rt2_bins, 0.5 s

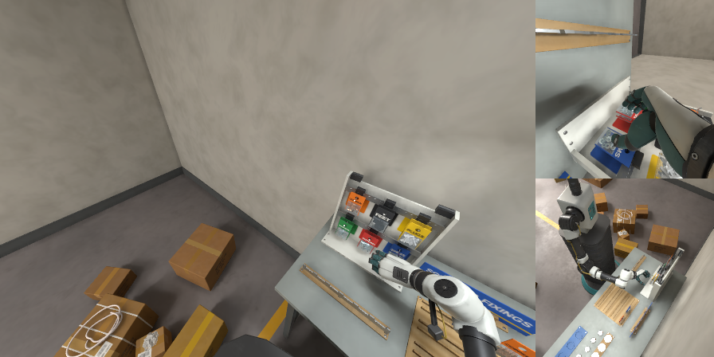R 548 -210 109, 73 -13 -67, 2 98 -17, 60, tips 15 11 124, 21 86 125, 4 86 125, -12 85 122, -28 86 109. Base. Camera 70 33 751, 72 35 -60, 43 -90 0

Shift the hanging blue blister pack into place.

0 126 117 114 125 133 134 97 128 126 128 128 128 128 128 128 128 128 128 128 128 128 128 128 128 128
